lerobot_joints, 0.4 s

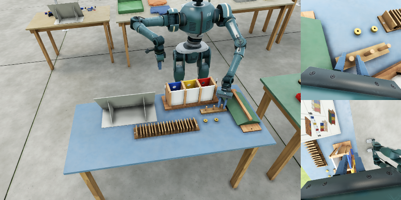R joints 121 70 -121 104 -81 85 118, 429 -379 311, 0 0 -100, -100 -4 0, 22. L joints 69 10 -114 46 -106 18 26, 656 57 40, 55 -32 -77, -49 -87 1, 30. Torso joints 491. Base. Camera 1692 -545 1203, -72 4 -69, 11 99 -5
{"right_j1.pos": 120.5, "right_j2.pos": 69.9, "right_j3.pos": -121.3, "right_j4.pos": 103.5, "right_j5.pos": -80.7, "right_j6.pos": 85.3, "right_j7.pos": 118.3, "right_grip.pos": 20, "left_j1.pos": 68.7, "left_j2.pos": 10.0, "left_j3.pos": -113.7, "left_j4.pos": 45.5, "left_j5.pos": -106.4, "left_j6.pos": 17.6, "left_j7.pos": 26.4, "left_grip.pos": 27, "t1.pos": 491.3, "forward.pos": 0.0, "left.pos": 0.0, "turn_left.pos": 0.0}

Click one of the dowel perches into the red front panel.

{"right_j1.pos": 120.5, "right_j2.pos": 69.9, "right_j3.pos": -121.3, "right_j4.pos": 103.5, "right_j5.pos": -80.7, "right_j6.pos": 85.3, "right_j7.pos": 118.3, "right_grip.pos": 20, "left_j1.pos": 68.7, "left_j2.pos": 10.0, "left_j3.pos": -113.7, "left_j4.pos": 45.5, "left_j5.pos": -106.4, "left_j6.pos": 17.6, "left_j7.pos": 26.5, "left_grip.pos": 2, "t1.pos": 491.3, "forward.pos": 0.1, "left.pos": -0.2, "turn_left.pos": 0.0}
